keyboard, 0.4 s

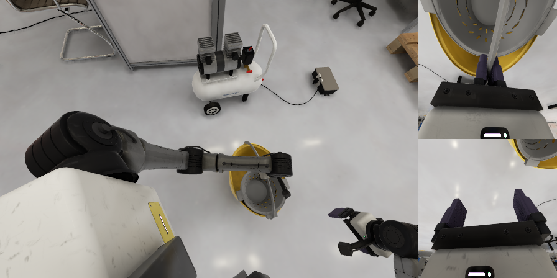R 448 586 -83, 0 100 0, -51 0 86, 94. L 248 725 116, -1 100 0, -97 -1 -23, 8. Base. Camera 1172, 0 93 36, 100 0 0

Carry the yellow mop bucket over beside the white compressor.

L> d1 x8 B 6 12 7.5
